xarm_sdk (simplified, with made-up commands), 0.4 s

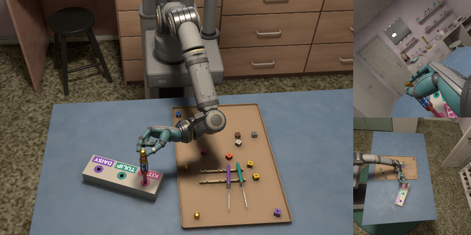R 653 -112 1016, 83 -56 -3, -56 -83 0, 5, tips 11 29 104, 12 55 106, 6 38 52. Base. Camera 1356 -87 1852, -70 6 -71, 8 100 0
arm.set_servo_cartesian([653.4, -112.5, 1016.0, -177.8, -88.4, -36.3])
arm.set_gripper_position(50)
arm.move_thumb(11.2, 29.4, 103.6)
arm.move_index(12.4, 55.4, 105.9)
arm.move_middle(5.6, 38.1, 52.2)
base.move(0.0, 0.0, 0.0)

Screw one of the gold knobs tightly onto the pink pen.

arm.set_servo_cartesian([651.7, -115.4, 1013.8, -183.3, -88.4, -16.8])
arm.set_gripper_position(101)
arm.move_thumb(12.1, 25.2, 103.6)
arm.move_index(12.4, 58.2, 105.9)
arm.move_middle(5.6, 37.6, 53.7)
